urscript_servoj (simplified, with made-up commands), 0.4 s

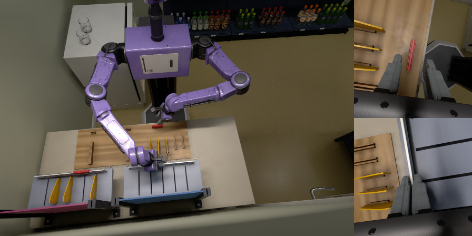R joints 102 16 68 56 109 78 -82, 638 -36 201, 1 42 -91, 100 0 1, 6. L joints 96 33 73 123 71 60 -16, 359 -32 136, 0 -42 -91, -100 -1 0, 37. Torso joints 813. Base. Camera 859 11 1205, -42 5 -90, 10 100 1
right: servoj([1.7715, 0.2774, 1.1794, 0.9836, 1.9086, 1.3624, -1.4300])
right: rq_move(238)
left: servoj([1.6784, 0.5745, 1.2769, 2.1519, 1.2330, 1.0416, -0.2718])
left: rq_move(155)
set_torso([0.813])
set_base([0.000, 0.000, 0.0000])

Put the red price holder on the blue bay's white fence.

right: servoj([1.7919, 0.2763, 1.1826, 0.9815, 1.9084, 1.3858, -1.4327])
right: rq_move(233)
left: servoj([1.6424, 0.5042, 1.2632, 2.1027, 1.1924, 1.0169, -0.2269])
set_base([0.000, 0.000, 0.0001])
